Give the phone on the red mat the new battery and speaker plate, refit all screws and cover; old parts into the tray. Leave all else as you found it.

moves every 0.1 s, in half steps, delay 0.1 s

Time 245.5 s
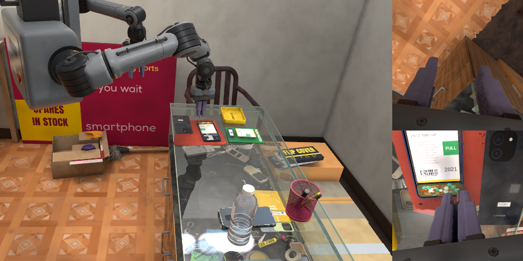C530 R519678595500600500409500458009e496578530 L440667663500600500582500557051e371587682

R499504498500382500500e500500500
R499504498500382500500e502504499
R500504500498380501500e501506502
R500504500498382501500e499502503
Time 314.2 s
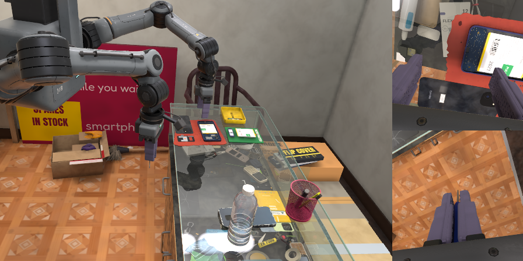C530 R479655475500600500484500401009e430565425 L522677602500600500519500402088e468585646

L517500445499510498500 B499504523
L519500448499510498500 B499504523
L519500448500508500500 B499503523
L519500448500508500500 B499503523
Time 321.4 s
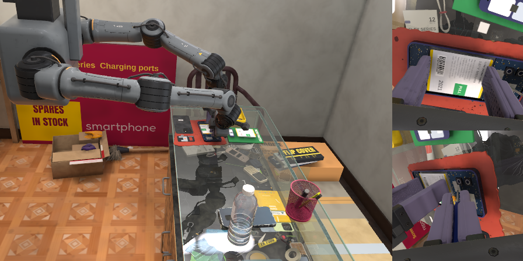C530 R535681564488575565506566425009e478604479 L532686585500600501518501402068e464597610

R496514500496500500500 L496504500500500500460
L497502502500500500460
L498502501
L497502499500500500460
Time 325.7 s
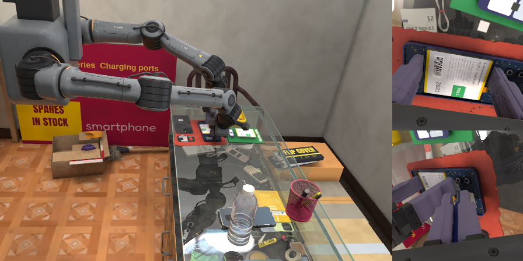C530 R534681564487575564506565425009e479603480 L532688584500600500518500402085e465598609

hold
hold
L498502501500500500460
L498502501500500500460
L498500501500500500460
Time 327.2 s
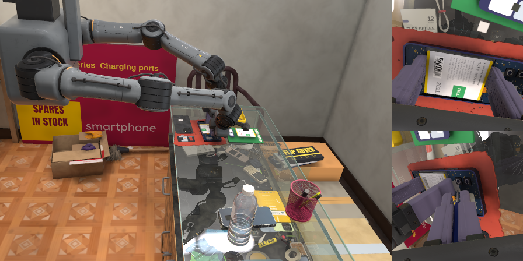C530 R535681564487575565506566425009e479604480 L532688584500600500519500402078e465598610

L500488500
hold
hold
L500488500
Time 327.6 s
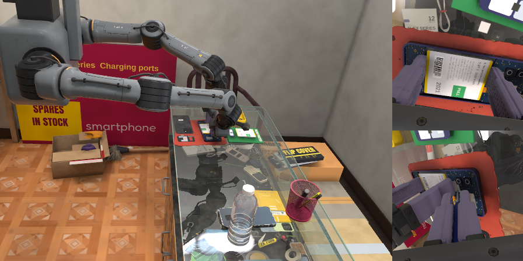C530 R535681564487575565506566425009e479604480 L532687584500600501519501402078e464598609

L498492497500500500460
L497500499500500500460
L497502499500500500460
hold
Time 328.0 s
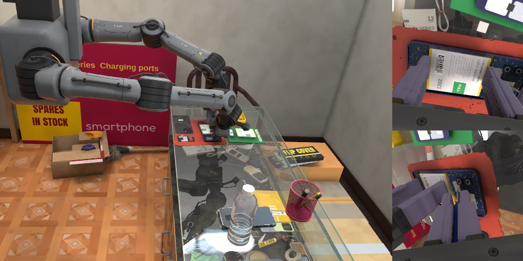C530 R535681564488575565506566425009e479604480 L532685584500600500519500402068e464597610

R498500501500500500500 L498500501500500500460
L498500501500500500460
R498502501 L500500500500500500463
L500500500
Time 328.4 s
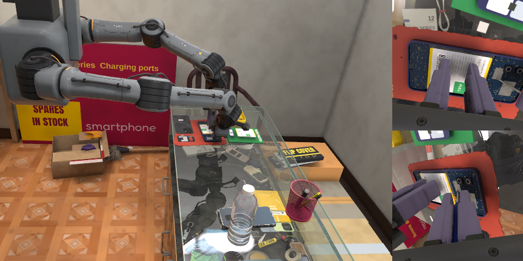C530 R535681564488575565506566425009e479604480 L532685584500600500519500402015e464597610

hold
hold
hold
L500500500500500500540
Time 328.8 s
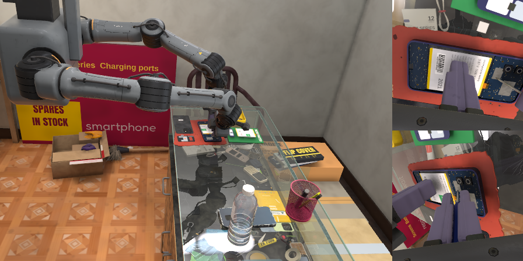C530 R535681564488575565506566425009e479604480 L532685584500600500519500402000e464597610

L500500500500500500540
L500502500500500500540
L500502500500500500540
L500500500500500500540
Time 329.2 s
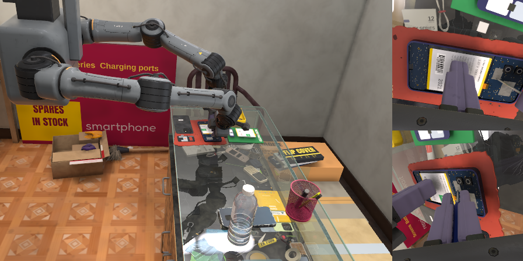C530 R535681564488575565506566425009e479604479 L532685584500600500519500402005e464597610

L500500500500500500540
L500500500500500500540
L497500499500500500540
L497500499500500500533
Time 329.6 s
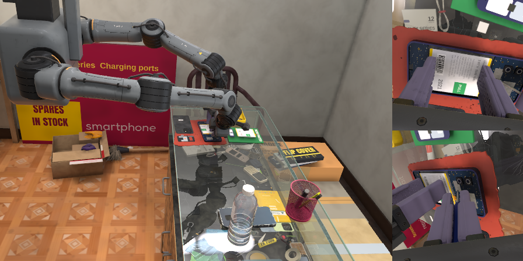C530 R535681564488575565506566425009e479604479 L532685584500600500519500402055e464597610

hold
hold
hold
hold
hold
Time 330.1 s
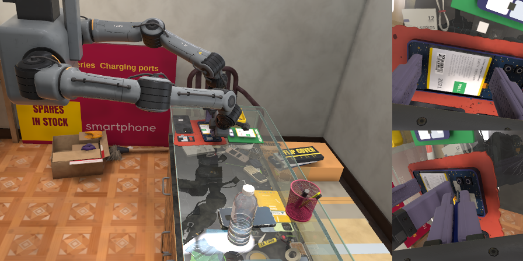C530 R535681564488575565506566425009e479604479 L532685584500600500519500402088e464597611

hold
R500496500 L500490500
R500490500 L500482500
R500486500 L500486500
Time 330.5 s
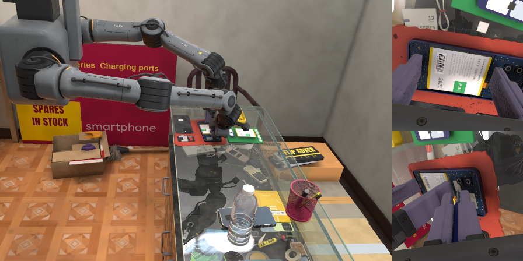C530 R535680564488575565506566425009e479604479 L532685584500600500519500402088e464596611

R500486500
R500490500
hold
hold
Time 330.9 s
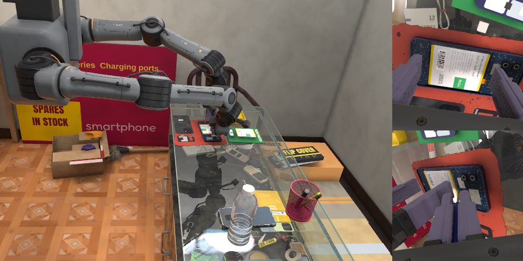C530 R535678564488575565506566425009e478602479 L532683584500600500519500402088e464595611

hold
R499510498498500501500 L500512500500500500497
R499518498494500501500 L501522497
R499516498 L499520498
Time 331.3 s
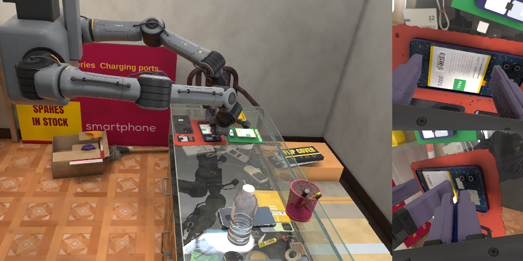C530 R535679564487576564506565424009e479602479 L532685584500600500519500402088e464596611

R500510500 L500514500500498500500
R502510499 L502510499
R502514499 L500508500
R502516499 L500504500
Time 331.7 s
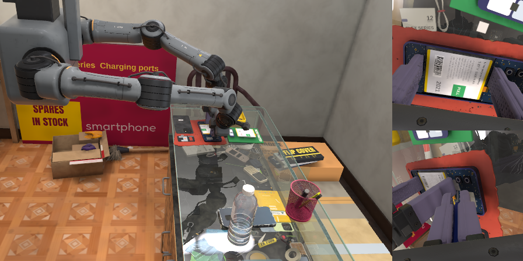C530 R534681564486576564506565424009e479603481 L532688584500600500520500402085e464598610

R500520500
hold
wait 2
L498502501500500500460
L498502501500500500460
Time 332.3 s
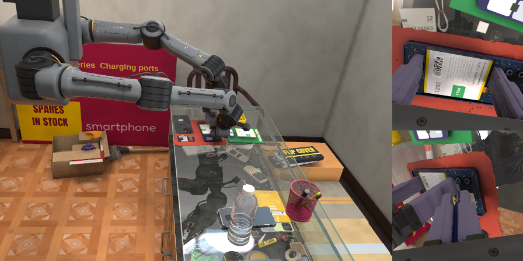C530 R535681564486575565506566425009e479604481 L532688584500600500520500402085e465598610

L498502501500500500460
L498502501500500500460
L497502499500502500490
L497502499500502500490
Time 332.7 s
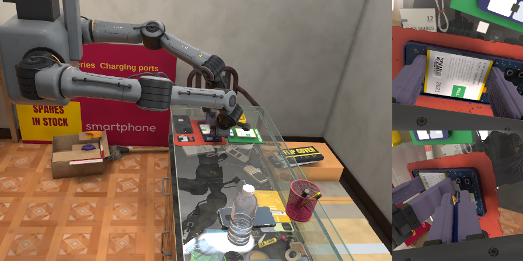C530 R535681564486575565506566425009e479604481 L532688584500600500520500402078e465598610

L497502499500500500490
L497500499
L497496499
L497494499
L497492499
L497490499
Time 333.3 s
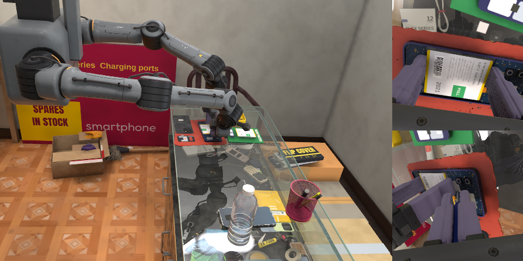C530 R535681564486575565506566425009e479604481 L532688584500600500520500402078e465598610

L499488498
L500488500498502501500
hold
hold
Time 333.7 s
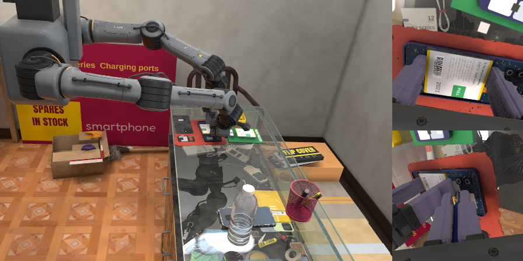C530 R535681564487575565506566425009e479604481 L532687584500600501520501402078e464598609

L498494497500502500460
L497502499500500500460
L498502501500500500460
hold
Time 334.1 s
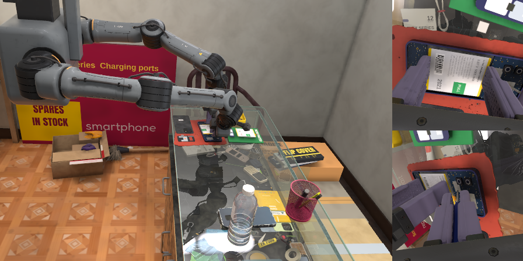C530 R535681564487575565506566425009e479604481 L532686584500600500519500402068e464597610

R498500501500500500500
L498502501500500500460
R498502501 L499500498500500500460
L500498500500500500472
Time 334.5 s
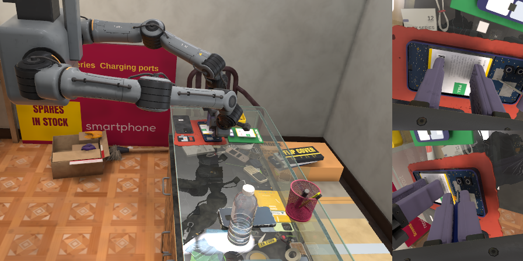C530 R535681564487575565506566425009e479604480 L532686584500600500519500402029e464597610

hold
hold
L500502500
L500502500500500500540
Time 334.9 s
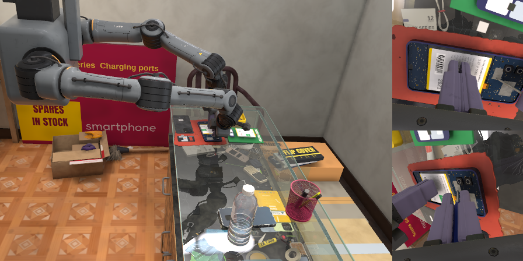C530 R535681564487575565506566425009e479604480 L532686584500600500519500402000e464597610

L500502500500500500540
L500500500500500500540
L500500500500500500540
L500500500500500500540
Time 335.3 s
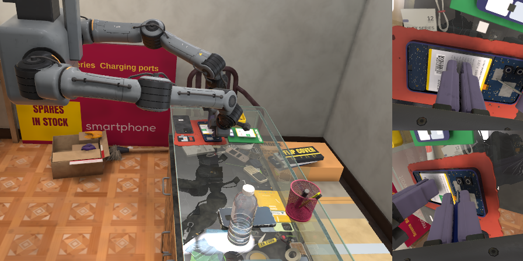C530 R535681564487575565506566425009e479604480 L532686584500600500519500402014e464597610

L498500501500500500540
L498502501500500500540
L500500500500500500531
hold
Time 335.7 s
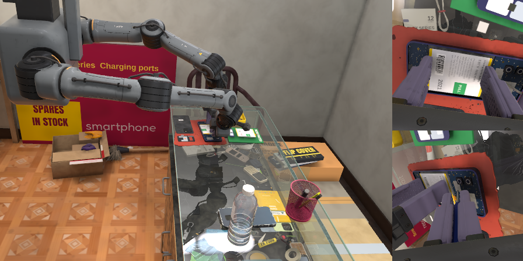C530 R535681564487575565506566425009e479604480 L532686584500600500519500402064e464597610

hold
hold
hold
hold
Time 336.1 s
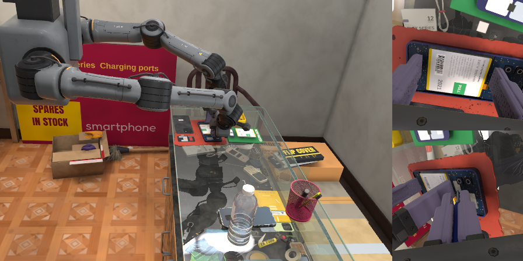C530 R535681564487575565506566425009e479604480 L532686584500600500519500402088e464597610

R500496500 L498490501
R500490500 L498480501
R500486500 L500484500
R500486500 L500494500
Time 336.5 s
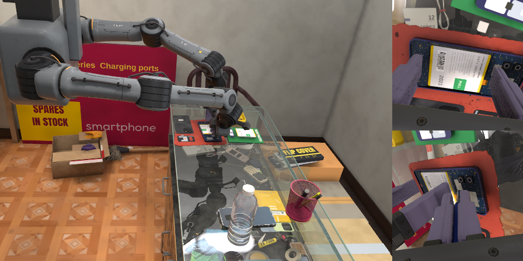C530 R535679564487575565506566425009e479603480 L532683584500600500519500402088e464596610

hold
R500496500
hold
hold
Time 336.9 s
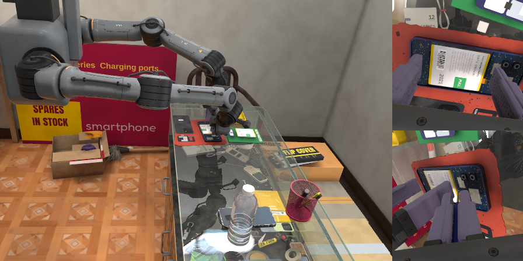C530 R535678564487575565506566425009e479602480 L532683584500600500519500402088e464595610

R500508500497500499500 L502512499500498500497
R499516498496500500500 L502522499
R499518498 L500520500
R502514499 L500514500
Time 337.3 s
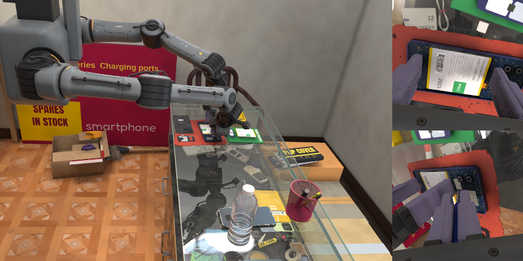C530 R535680564487576563506564424009e479603481 L532686584500600500520500402088e464597610

R500510500 L501510497
R500514500497502499500 L499508498
R500518500
R500522500 L499502503
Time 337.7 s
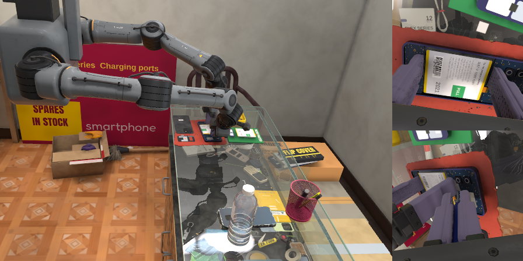C530 R535681564486576564506565424009e479604481 L532688584500600500520500402085e465599609

hold
hold
hold
hold
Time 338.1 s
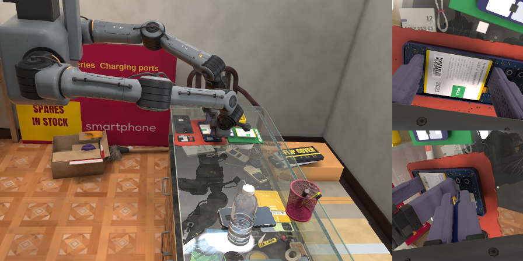C530 R535681564486575565506566425009e479604481 L532688584500600500520500402085e465599609

L498502501500500500460
L498502501500500500460
L498502501500500500460
hold
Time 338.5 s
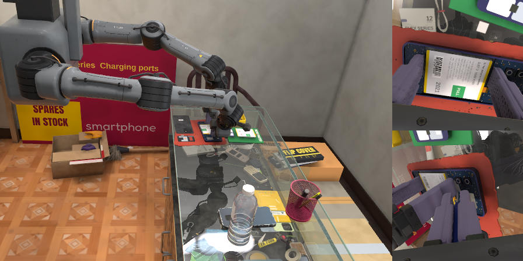C530 R535681564486575565506566425009e479604481 L532688584500600500520500402079e465599609

L498502501500500500490
L498502501500500500490
L498502501500500500490
L498498501
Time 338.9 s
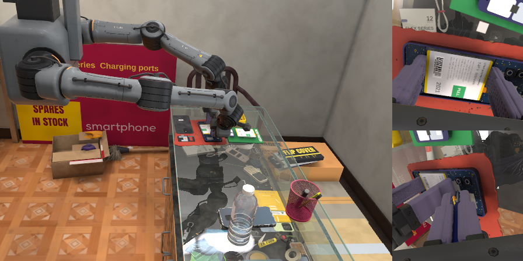C530 R535681564486575565506566425009e479604481 L532688584500600500520500402078e465599609

L497496499
L497494499
L497492499
L497490499
L500488500
R496522498
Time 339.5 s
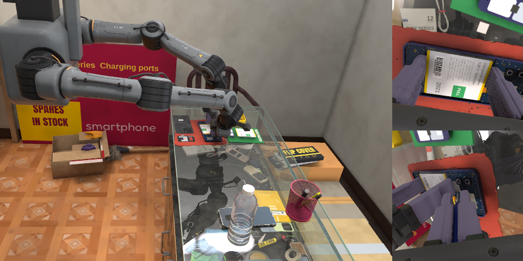C530 R535681564486575565506566425009e479604481 L532687584500600501521501402078e465599609

hold
hold
hold
L498492497498500501490
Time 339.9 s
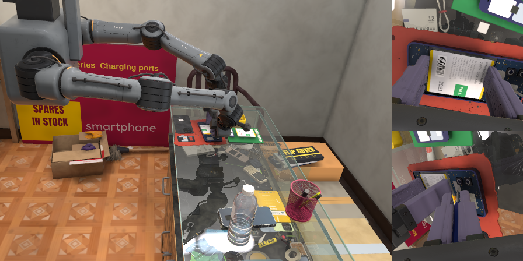C530 R535681564486575565506566425009e479604481 L533686584500600500521500402068e464598609

L495502498501500502460
L496502500500500500460
L497502502500500500460
hold
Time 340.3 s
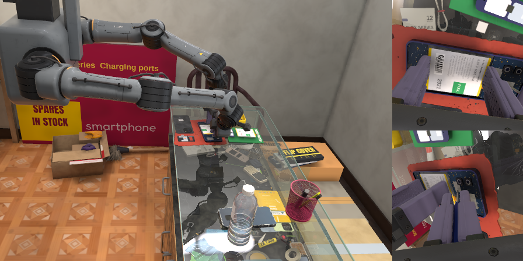C530 R535681564486575565506566425009e479604481 L532685584500600500521500402066e464597609

L497502499500500500460
L497502499500500500460
L496502500500500500471
hold
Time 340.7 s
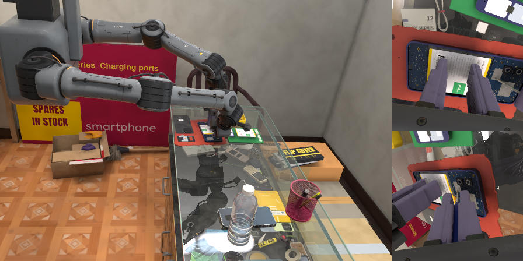C530 R535681564487575565506566425009e479604481 L533686584500600500521500402028e464597610

L498500501
hold
hold
R497502499500500500500
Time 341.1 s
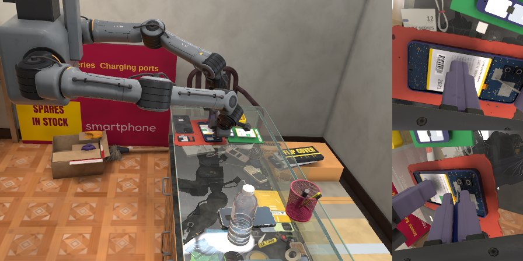C530 R536681564487575565506566425009e479604481 L533685584500600500521500402000e464597610

hold
hold
R498502501
hold
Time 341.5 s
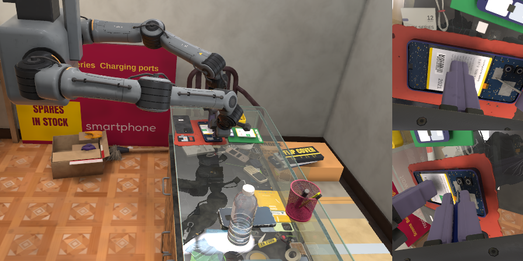C530 R535681564487574565506566426009e479604480 L532685584500600500521500402000e464597610

hold
hold
L500500500500500500540
L500500500500500500540
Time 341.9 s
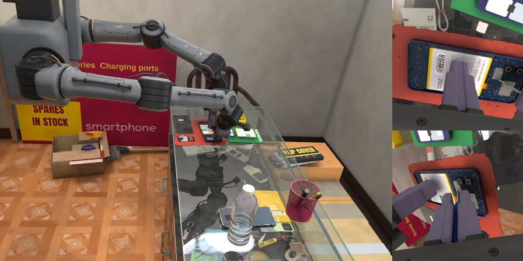C530 R535681564487575565506566425009e479604481 L532685584500600500521500402000e464597610

L500502500500500500540
L498502501500500500540
L498500501500500500540
L500500500500500500540
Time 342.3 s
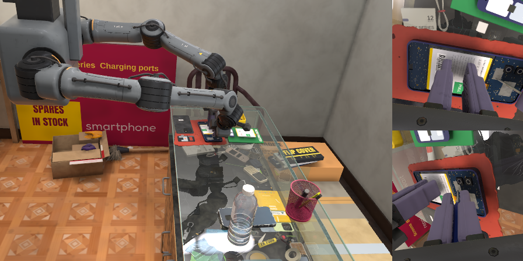C530 R535681564487574565506566426009e479604481 L532686584500600500521500402025e464597610

L500500500500500500540
L499502498500500500540
L500500500500500500527
hold
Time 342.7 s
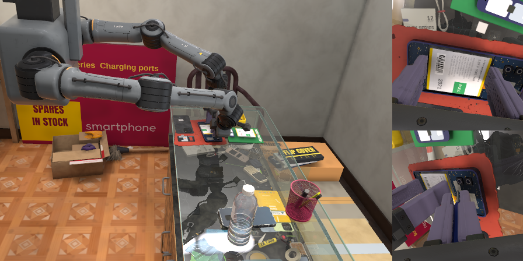C530 R535681564487574565506567426009e479604481 L532685584500600500521500402076e464597610

hold
hold
hold
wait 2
R500496500 L497490499
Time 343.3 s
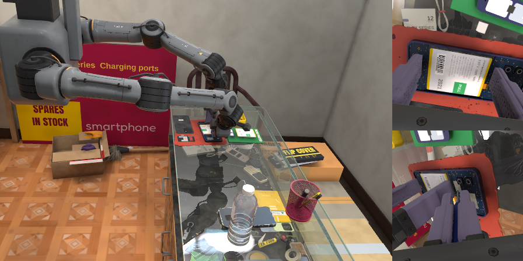C530 R535681564487574565506567426009e479604481 L532685584500600500521500402088e464597610

R500490500 L497482499
R501486502 L500486500
R500486500
L500498500
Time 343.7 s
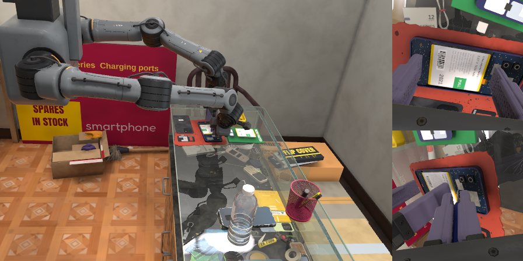C530 R535679564487575565506566425009e479603480 L532683584500600500521500402088e464596610

hold
hold
hold
R501508497496500500500 L502514499500500500496
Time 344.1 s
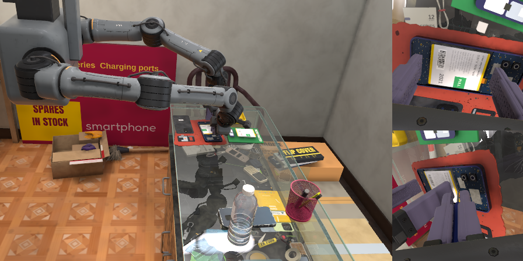C530 R535678564487575565506566425009e479603480 L532683584500600500521500402088e464595610

R502516492494500501500 L503526498
R502514495 L501524497
R501512497 L499514498
R500512500 L500510500
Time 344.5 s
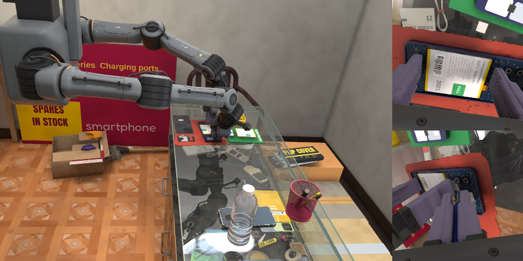C530 R535680563486576563505564424009e479603482 L532687584500600500521500402088e464598609

R500516500 L501510502
hold
L500506500500500500500
hold
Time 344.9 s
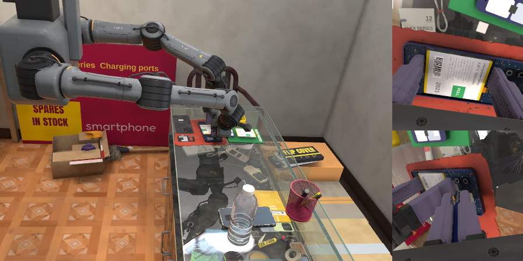C530 R536681563485575564506566425009e479604482 L532688584500600500521500402084e464599608

R497514499495502498500
hold
hold
L498506501
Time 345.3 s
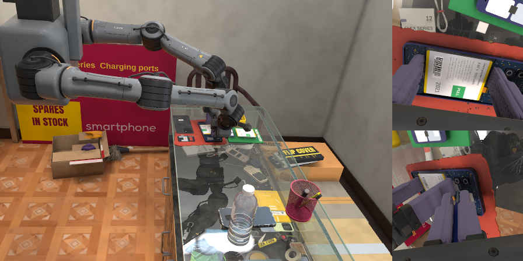C530 R536681563486575564506565425009e479604482 L533688584500600500521500402084e464599608

L498506501500500500495
hold
L498506501500500500495
hold
hold
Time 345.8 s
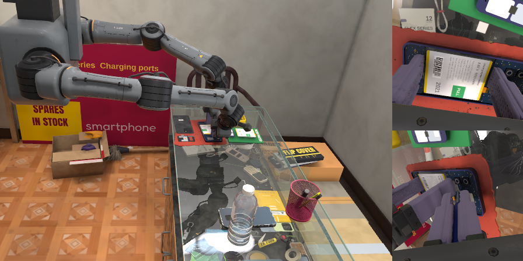C530 R536681563486575564506565425009e479604481 L533688584500600500521500402084e465599608

L497506499500500500495
hold
L497506499500500500495
hold
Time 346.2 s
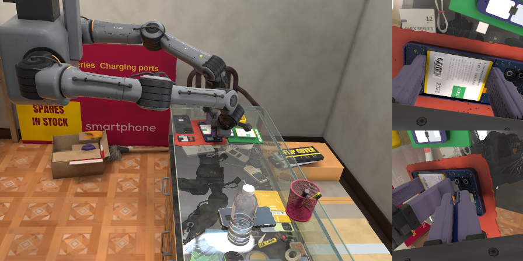C530 R536681563486575564506565425009e479604481 L533688584500600500521500402079e465599608

L497506499500500500504
hold
hold
hold
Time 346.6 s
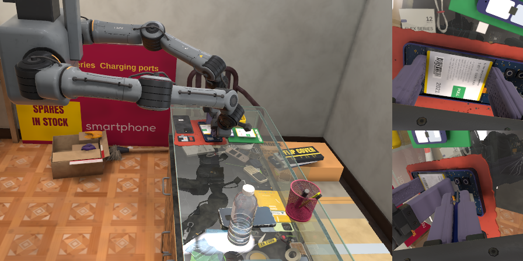C530 R536681563486575564506565425009e479604481 L533688584500600500521500402079e465599608

hold
hold
hold
hold
L497504499
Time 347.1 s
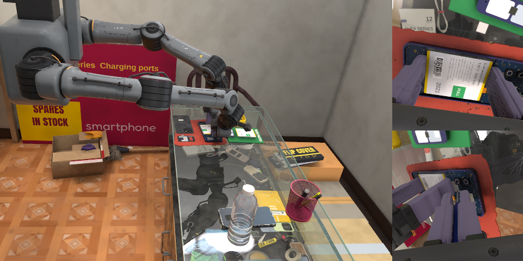C530 R536681563486575564506565425009e479604481 L533688584500600500521500402079e465599608

L497502499
L497500499
L497498499
hold
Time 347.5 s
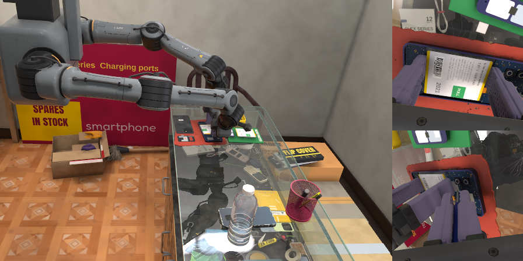C530 R536681563486575564506565425009e479604481 L533688584500600500521500402079e465599608

L497496499
hold
hold
hold
L497494499
